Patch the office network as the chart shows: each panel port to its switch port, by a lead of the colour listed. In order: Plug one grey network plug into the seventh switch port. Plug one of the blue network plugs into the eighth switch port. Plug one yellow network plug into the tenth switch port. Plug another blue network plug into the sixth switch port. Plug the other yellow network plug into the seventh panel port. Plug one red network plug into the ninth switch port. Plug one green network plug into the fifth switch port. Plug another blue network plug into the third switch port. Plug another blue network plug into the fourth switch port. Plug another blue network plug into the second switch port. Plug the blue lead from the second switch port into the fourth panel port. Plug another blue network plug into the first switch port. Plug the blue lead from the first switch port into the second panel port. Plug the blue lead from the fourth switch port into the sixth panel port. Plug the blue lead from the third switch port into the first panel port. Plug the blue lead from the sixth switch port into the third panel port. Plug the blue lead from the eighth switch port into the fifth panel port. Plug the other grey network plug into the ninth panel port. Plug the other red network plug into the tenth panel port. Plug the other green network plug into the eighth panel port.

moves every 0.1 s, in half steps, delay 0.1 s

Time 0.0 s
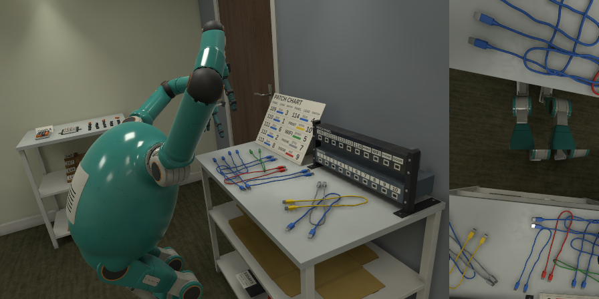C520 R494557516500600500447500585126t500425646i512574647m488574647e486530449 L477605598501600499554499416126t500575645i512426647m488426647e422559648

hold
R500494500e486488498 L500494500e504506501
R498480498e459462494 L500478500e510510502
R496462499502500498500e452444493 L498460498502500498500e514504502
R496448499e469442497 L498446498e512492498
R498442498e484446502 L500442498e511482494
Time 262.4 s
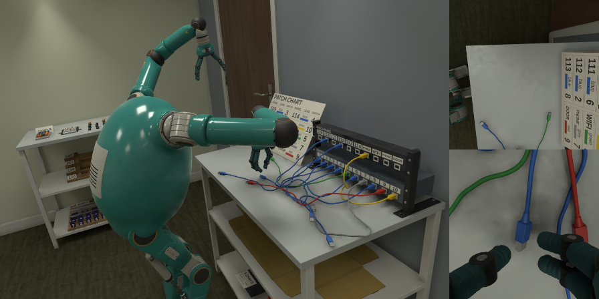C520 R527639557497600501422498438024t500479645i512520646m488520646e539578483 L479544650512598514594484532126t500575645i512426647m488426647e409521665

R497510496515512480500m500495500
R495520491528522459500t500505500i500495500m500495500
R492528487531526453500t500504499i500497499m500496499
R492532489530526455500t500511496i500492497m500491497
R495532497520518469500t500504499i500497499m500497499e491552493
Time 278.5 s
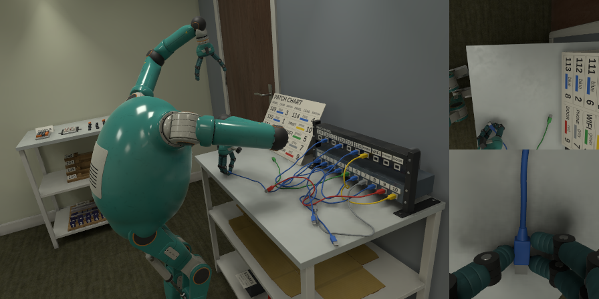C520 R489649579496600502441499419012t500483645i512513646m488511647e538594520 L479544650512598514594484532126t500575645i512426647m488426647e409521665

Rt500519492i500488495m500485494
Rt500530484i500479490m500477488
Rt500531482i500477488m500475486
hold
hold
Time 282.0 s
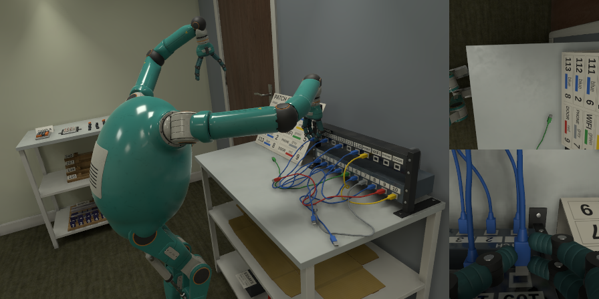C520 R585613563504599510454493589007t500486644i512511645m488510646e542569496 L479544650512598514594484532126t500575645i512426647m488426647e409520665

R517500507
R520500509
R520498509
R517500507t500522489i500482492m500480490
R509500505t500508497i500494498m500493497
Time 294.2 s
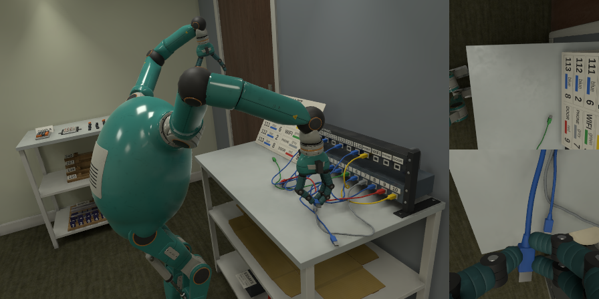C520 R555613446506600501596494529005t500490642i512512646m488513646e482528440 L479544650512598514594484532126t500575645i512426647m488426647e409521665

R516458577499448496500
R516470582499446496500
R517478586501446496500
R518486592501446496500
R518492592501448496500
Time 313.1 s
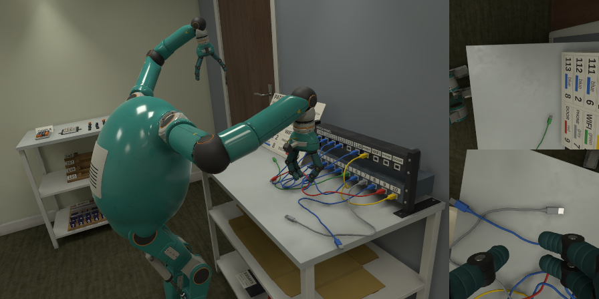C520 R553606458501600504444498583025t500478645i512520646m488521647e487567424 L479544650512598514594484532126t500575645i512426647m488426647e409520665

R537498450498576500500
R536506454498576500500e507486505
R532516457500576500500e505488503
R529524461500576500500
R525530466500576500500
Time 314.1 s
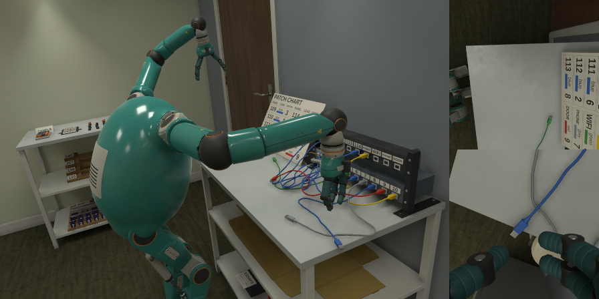C520 R566622439503600500575498566025t500478645i512520646m488521647e491566426 L479544650512598514594484532126t500575645i512426647m488426647e409521665

R512562486500576500500
R512562484500578500500
R512558486498572500500
R507536491498544500500
R502512498500516498500
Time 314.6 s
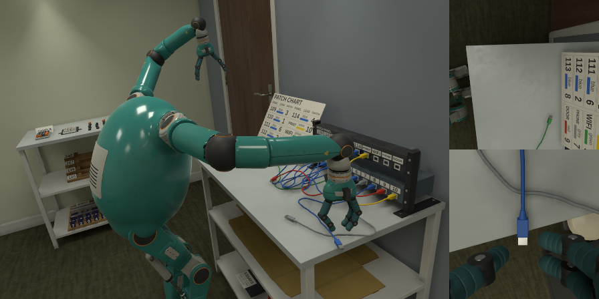C520 R569636435501600497599499510025t500478645i512520646m488521647e495568428 L479544650512598514594484532126t500575645i512426647m488426647e409521665

hold
hold
R497524505500498500500
R495546509e507500503
R495548509498498500500e507504503
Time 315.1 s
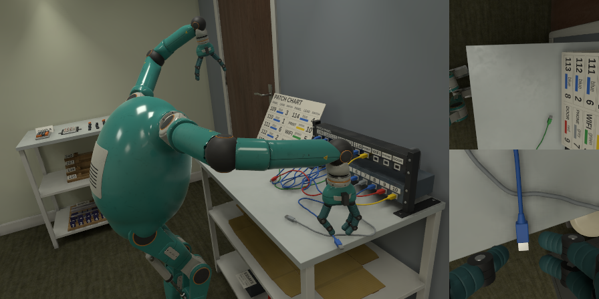C520 R568641436502600497600498510025t500478645i512520646m488521647e495568428 L479544650512598514594484532126t500575645i512426647m488426647e409521665

R497542507e507506503
R499536504
R500528500
R500516500
Rt500503501i500497501m500496500
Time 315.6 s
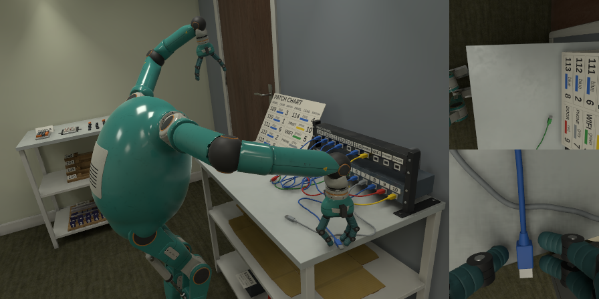C520 R568649437502600496599498511025t500478645i512520646m488521647e496570429 L478544650512598514594484532126t500575645i512426647m488426647e409521665

Ri500496501m500495500
Rt500503501m500495500
Rt500505500i500494500m500495500
Rt500505500i500494500m500495500
R500512498t500505500i500494500m500495500
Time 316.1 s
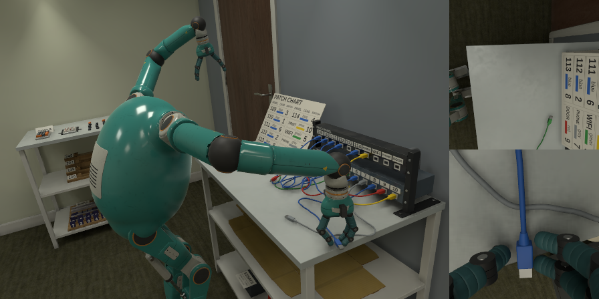C520 R568649437502600497599498511017t500481646i512515647m488514647e496570429 L478544650512598514594484532126t500575645i512426647m488426647e409521665

Rt500505500i500494500m500495500
Rt500505500i500494500m500495500
Rt500506500i500494500m500494500
Rt500507498i500495498m500495498
Rt500520491i500486493m500486493
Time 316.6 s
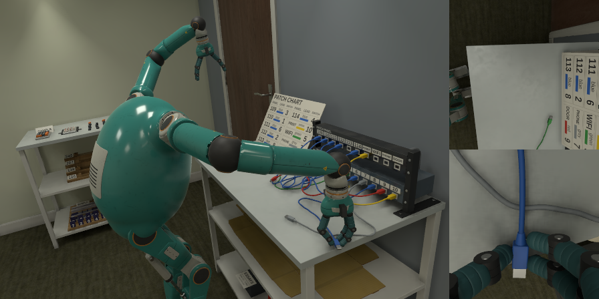C520 R568648437502600497599499511010t500482646i512510647m488509647e496570429 L478544650512598514594484532126t500575645i512426647m488426647e409521665

Rt500531482i500478487m500478487
Rt500533480i500476486m500476486
Ri500476487m500475486
Ri500476487
hold
hold
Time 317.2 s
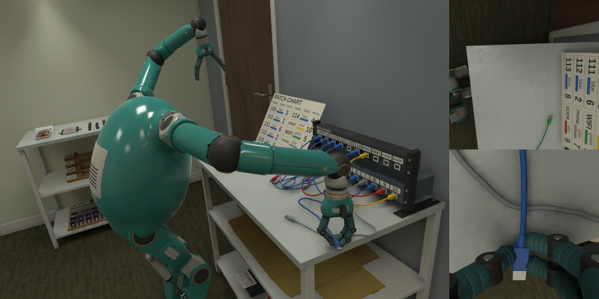C520 R568649437502600497599498511006t500485644i512508646m488508646e496570429 L478544650512598514594484532126t500575645i512426647m488426647e409521665

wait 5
R500482498500496500500
R498454500500490500500
R495432505500470498500t500529483i500477488m500477487
R489424508500452498500t500524488i500482491m500481490
R485426508498442498500
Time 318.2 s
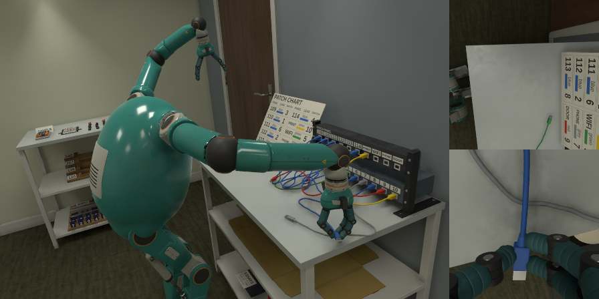C520 R567638438503600497597498526006t500485644i512509646m488508646e492568426 L479544650512598514594484532126t500575645i512426647m488426647e409521665

R485430510497436496500t500527485i500479489m500478488e478492489
R485432510499436496500t500530483i500476487m500476487e480492491
R486432512500436498500t500531482m500475486e483496493
R482438513500436498500i500475487e487500494
R478444517500436498500e481496493
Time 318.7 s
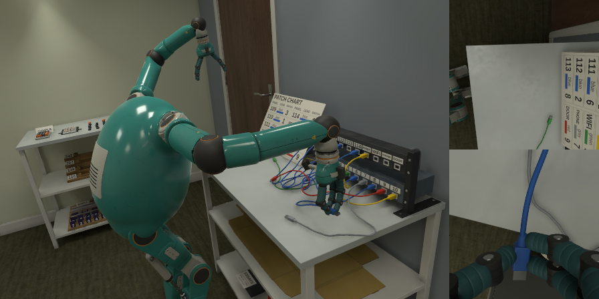C520 R563619441507600499565496575006t500485644i512509646m488508646e486567424 L479544650512598514594484532126t500575645i512426647m488426647e409520665

R471458521500436498500
R465464525502436498500t500529483i500477487m500476487
R458476533502436498500t500524488i500481490m500481490
R453486537502436498500t500523489i500482491m500482491
R449494540502436498500
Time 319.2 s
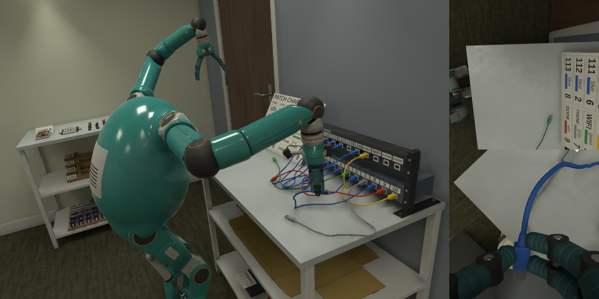C520 R554609448509599504511495599006t500485644i512509646m488508646e480570421 L479544650512598514594484532126t500575645i512426647m488426647e409521665

R449498540502440500500t500523489
R467500525502462500500
hold
hold
hold
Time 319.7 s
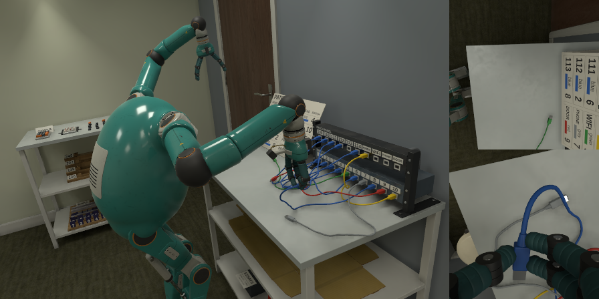C520 R546609455508599508476494597007t500485645i512509646m488508646e476573420 L479544650512598514594484532126t500575645i512426647m488426647e409521665

B499498503
B497493510
R500502500 B495485521
B493478532
B491472540
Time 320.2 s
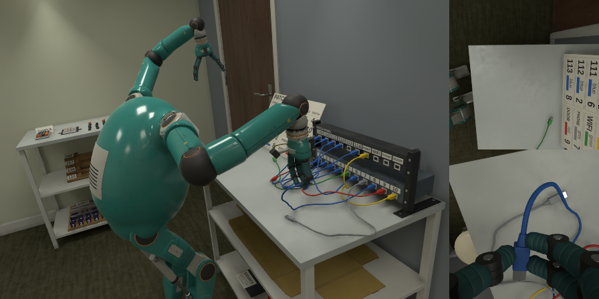C520 R550609457508599509472494596007t500485645i512509646m488508646e485573418 L475544649512598514592484536126t500575645i512426647m488426647e404521659

B489469545
B489467547
B489468546
B490470543
B491474538
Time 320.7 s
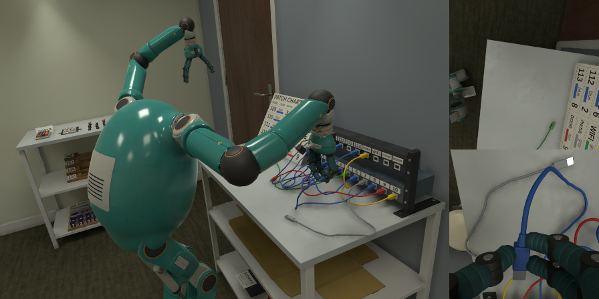C520 R569609464506599510457494590007t500485645i512509646m488508646e511573415 L462544640509598516585484551126t500575645i512426647m488426647e390521638

B493480529
B496488518
B499495508
hold
hold
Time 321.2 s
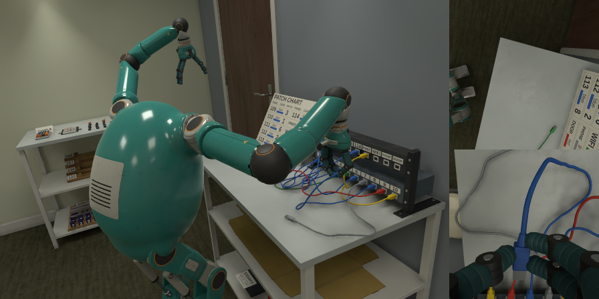C520 R577609468505599510450494586007t500485645i512509646m488508646e521573415 L457544636508598517581484557126t500575645i512426647m488426647e386521630

hold
hold
hold
hold
hold
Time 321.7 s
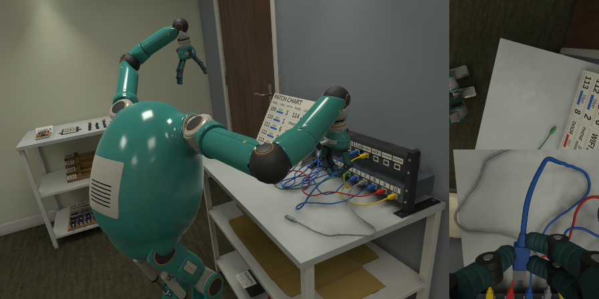C520 R577609469505599510450494586007t500485645i512509646m488508646e520573415 L457544636508598517581484557126t500575645i512426647m488426647e386521631

R506498523
R511494547
R513492561
R516492568
R518492576
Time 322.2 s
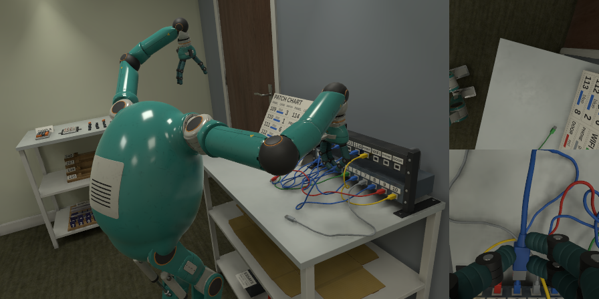C520 R580608481505599510450494586007t500485645i512509646m488508646e529569421 L457544636508598517581484557126t500575645i512426647m488426647e386521630

R518490580
R518490592502500500500
R519494598
R518506603
R519516598502500502500t500526486i500480489m500479489
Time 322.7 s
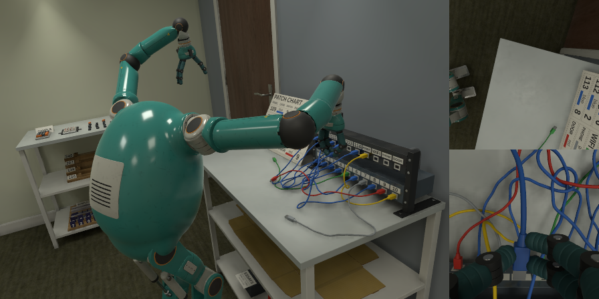C520 R585606506505599510450493586007t500485645i512509646m488508646e542558438 L457544636508598517581484557126t500575645i512426647m488426647e386521630

R533526574t500525487i500481490m500481490
R550530547t500527485i500479489m500478488
R553528528t500530483i500476487m500476487
R543520518t500531481i500475486m500475485
R526510508t500529483i500477487m500476487
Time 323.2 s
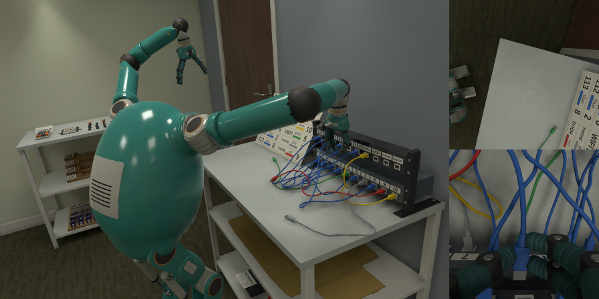C520 R596613519504599511450492586006t500485644i512509646m488508646e548548454 L457544636508598517581484557126t500575645i512426647m488426647e386521630

Rt500526486i500479489m500479489
Rt500522489i500482491m500482491
hold
R501498504
R506498515500500498500
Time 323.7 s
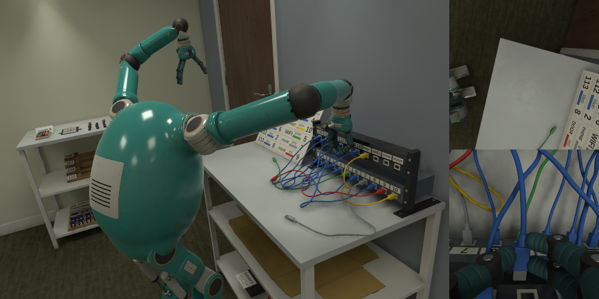C520 R597614519504599512449492586006t500485644i512509646m488509646e549548454 L457544636508598517581484557126t500575645i512426647m488426647e386521630

R514498524
R515498520500500498500
R514500510
R511500504
R513500504
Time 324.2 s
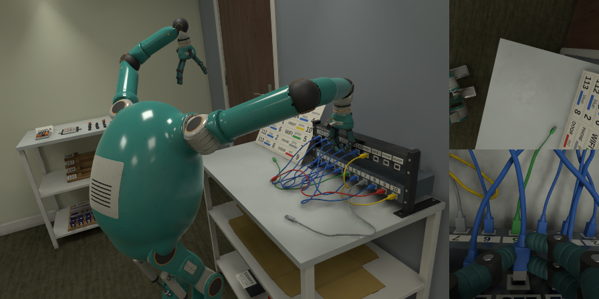C520 R601613524506599511449493586006t500485644i512509646m488509646e550546460 L457544636508598517581484557126t500575645i512426647m488426647e386521630

R517498507
R520498509
R522498509t500526487i500480490m500479490
R519498507t500527486i500479489m500478489
R509500505t500521490i500485492m500484492
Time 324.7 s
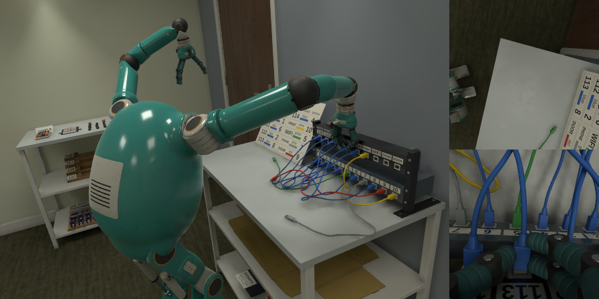C520 R604613525505599511449493586006t500486644i512509646m488509647e551544465 L456544636508598517581484557126t500575645i512426647m488426647e386521630

R500500500t500508497i500496497m500496497
R496500499t500500501i500505500m500505500
R494500499t500498501i500505501m500506500
R494500499i500505501m500505500
R494500499i500503500m500503500
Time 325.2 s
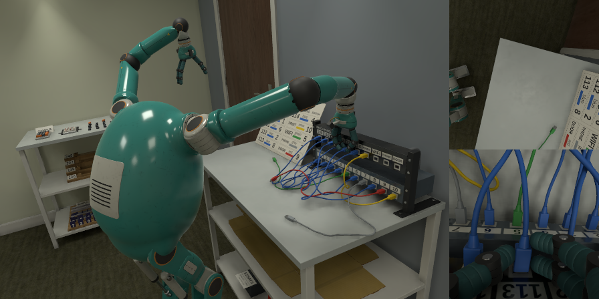C520 R603613525506599511449493586013t500483645i512514646m488514647e550545463 L457544636508598517581484557126t500575645i512426647m488426647e386521630

Ri500501500m500501500
Rt500501500
Ri500499500
Rt500501500i500495500m500495500
R500500500t500500499
Rt500500499i500495500m500495500
Rt500501500i500495500m500495500
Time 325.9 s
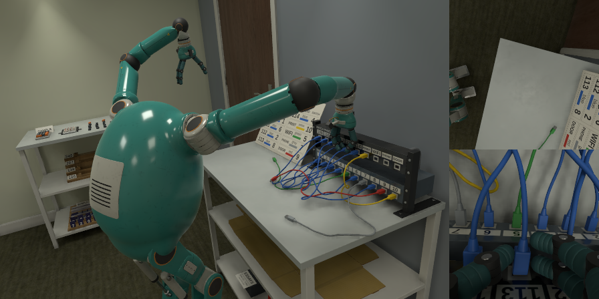C520 R603613525506599511449493586012t500483645i512512647m488512647e550545462 L457544636508598517581484557126t500575645i512426647m488426647e386521630

Rt500499500i500495500m500495500
Ri500499500m500499500
Rt500513495i500490495m500490495
Rt500526488i500481490m500481490
Rt500534480i500475485m500474485
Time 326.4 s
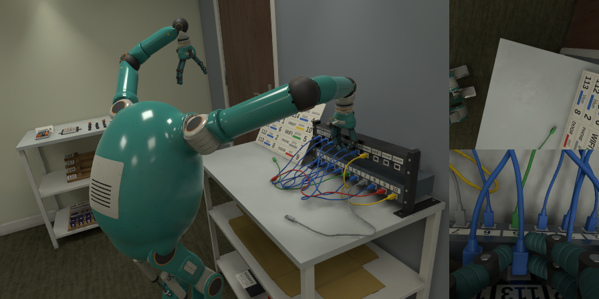C520 R603613524506599511449493586006t500484645i512507646m488508646e550545462 L457544636508598517581484557126t500575645i512426647m488426647e386521630

Rt500532481i500476486
R507498503
R515498508e507502517
R522498511
R522500511
R515500508
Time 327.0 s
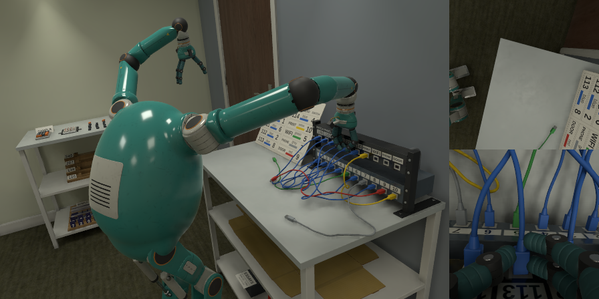C520 R603613525504599510449493586006t500485644i512507646m488509646e551545465 L456544636508598517581484557126t500575645i512426647m488426647e386521630

R505500503
R498500500
hold
hold
hold
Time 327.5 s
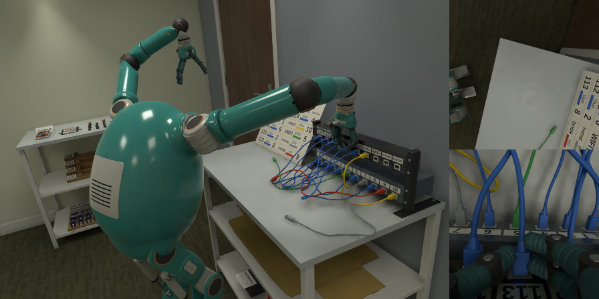C520 R603613525505599511449493586006t500485644i512507646m488508646e551546463 L457544636508598517581484557126t500575645i512426647m488426647e386521630

Rt500528485i500479489m500478488
Rt500516493i500491495m500490494
Rt500500499i500506499m500505499
Rt500495501i500511500m500510500
Rt500494501i500511501m500510500
Rt500494502m500508501
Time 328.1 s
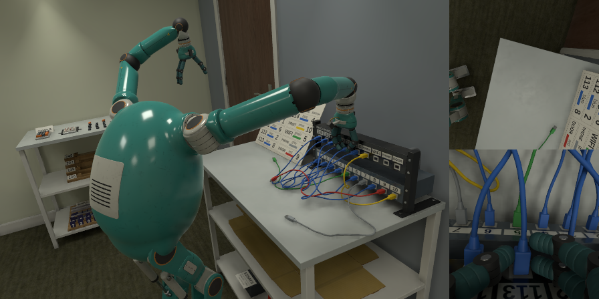C520 R603613525506599511449493586018t500481645i512516646m488517646e551545463 L457544636508598517581484557126t500575645i512426647m488426647e386521630

Rt500498501i500503501m500503501
hold
hold
Rt500501500
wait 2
R489476496500496500500t500498500i500501500m500502500
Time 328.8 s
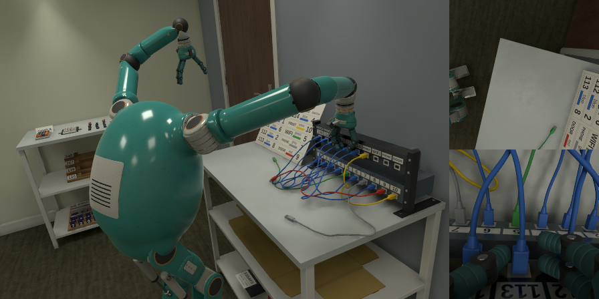C520 R603613525506599511449493586023t500480646i512520647m488519647e551545463 L457544636508598517581484557126t500575645i512426647m488426647e386521630

R476452487500488500500
R454448475498474500500
R434460461496462503500i500501500
R423478447496452503500
R417494436498448500500
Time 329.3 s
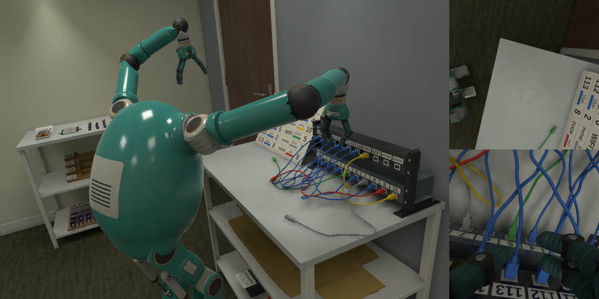C520 R592602518503599511432494573026t500478646i512521647m488521647e548548453 L457544636508598517581484557126t500575645i512426647m488426647e386521630

R414502428498446500500
R414504424496446501500e462558425
R411506422496444501500e455554430
R409508423496444501500
R409512421494442501500e439544432
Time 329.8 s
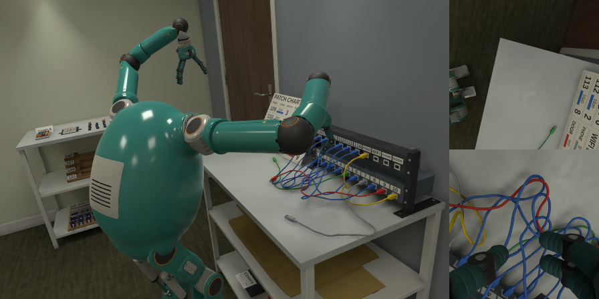C520 R565603497498600508403496526026t500478646i512521647m488521647e535567427 L457544636508598517581484557126t500575645i512426647m488426647e386521631

R412520424496440501500e427520434
R419546431496438501500e420510437
R430570440496436501500e419508445
R449588455496438501500e433518460
R463598471498444498500e449528473
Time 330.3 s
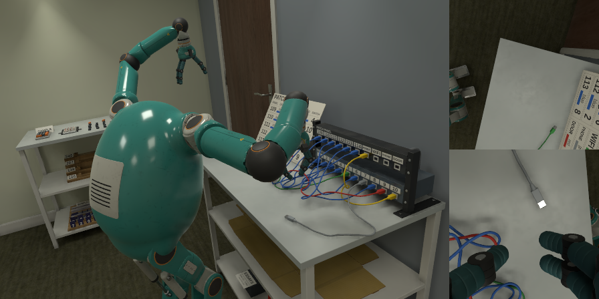C520 R546618479496600503405497469026t500478646i512521647m488521647e515572412 L456544636508598517581484557126t500575645i512426647m488426647e386521631

R473598480500448498500e459534480
R477588483500456498500e465536485
R486554490500472498500e478528491
R495518497
hold
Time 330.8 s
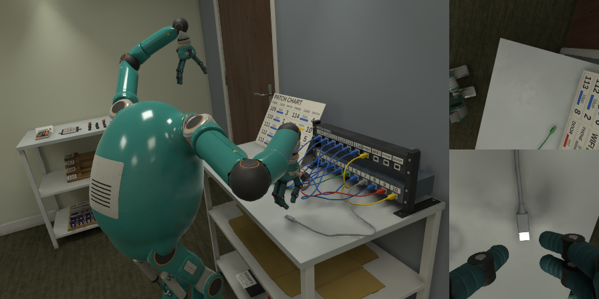C520 R541636475497600501420498440026t500478646i512521647m488521647e508579409 L457544636508598517581484557126t500575645i512426647m488426647e386521630

R500500500
R502502500
R505522495500498502500
R511542490502496502500
R511548490502496500500
R507542495500496500500
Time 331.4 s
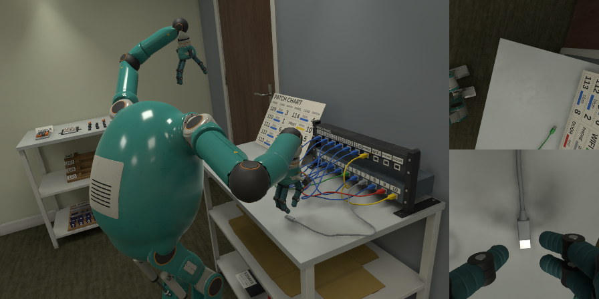C520 R542641474496600501421498439026t500478646i512521647m488521647e507581409 L457544636508598517581484557126t500575645i512426647m488426647e386521630

R504536497
R502528500
R500516500
R500506500
Rt500505500i500495500m500494500
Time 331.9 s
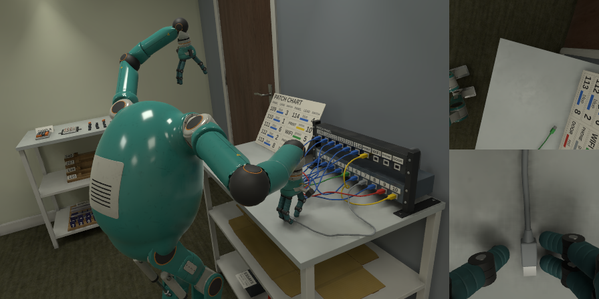C520 R543649474497600501422498438025t500479645i512521647m488521647e507583409 L457544636508598517581484557126t500575645i512426647m488426647e386521630

hold
R498504498500500502500i500495500m500494500
Rt500505500i500495500m500494500
Rt500505500i500495500m500494500
Ri500495500m500494500
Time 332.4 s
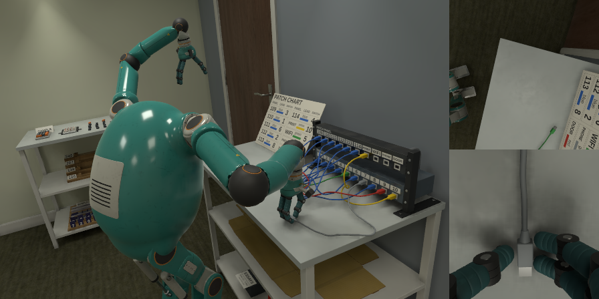C520 R543649474497600501422498438015t500483645i512516647m488515647e507583409 L457544636508598517581484557126t500575645i512426647m488426647e386521630

Rt500499500i500495500m500499499
Rt500506497i500495498m500494497
Rt500519491i500486494m500485493
Rt500530483i500478489m500477488
Rt500532481i500476488m500474487
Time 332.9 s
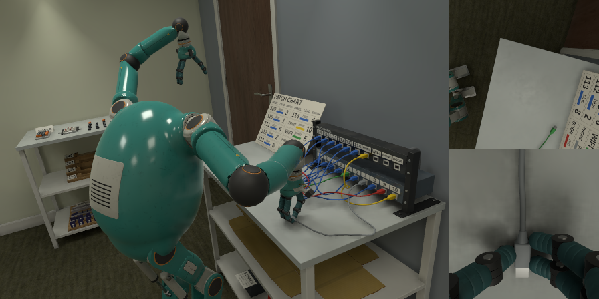C520 R543649473496600501422498438008t500486645i512512646m488511646e507583409 L457544636508598517581484557126t500575645i512426647m488426647e386521630

hold
Ri500476488
Rt500530482
hold
R502486500500502500500
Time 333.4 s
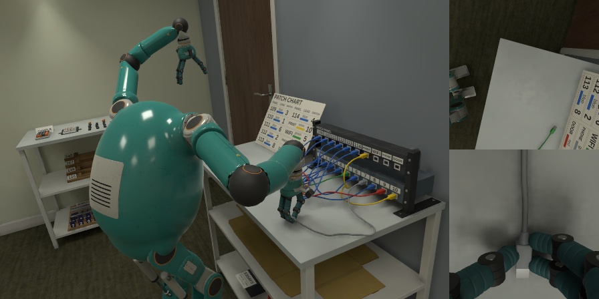C520 R543649473496600501422498438007t500487644i512512646m488510646e507583409 L457544636508598517581484557126t500575645i512426647m488426647e386521630

R504458499500508500500
R510430499500520500500t500525486i500480490m500478489
R516414496500538502500t500521489i500483492m500482491
R523408494501552504500t500524487i500480491m500479490
R528404496501560504500t500527484i500478489m500477488
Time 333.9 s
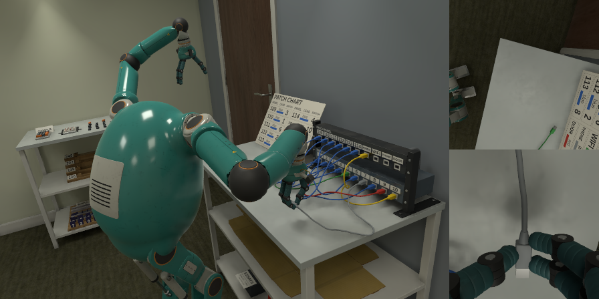C520 R546631473496600503408497460007t500487644i512512646m488511646e508579409 L457544636508598517581484557126t500575645i512426647m488426647e386521630

R538408494500564502500t500530482i500476487m500474486
R547420493500566502500
R565444490500568502500
R583474489502568502500
R598492495502568502500t500528484i500477489m500476488
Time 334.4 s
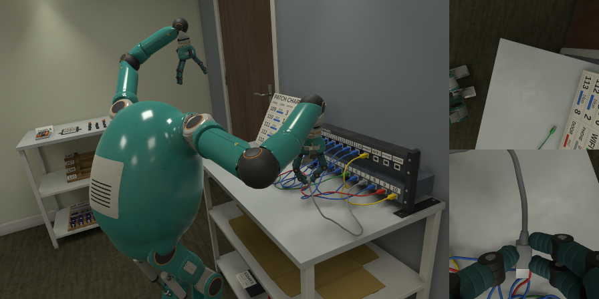C520 R562613471497600507402496521007t500487644i512512646m488510646e515572412 L457544636508598517581484557126t500575645i512426647m488426647e386521630

R606496504502566502500t500523488i500482491m500480490
R607490514502566500500t500526486i500479490m500478489
R607482524502568498500t500529483i500477488m500476487e560462548
R608480532502566498500t500530482i500475487m500474486e563456557
R606482535502562498500e562458563
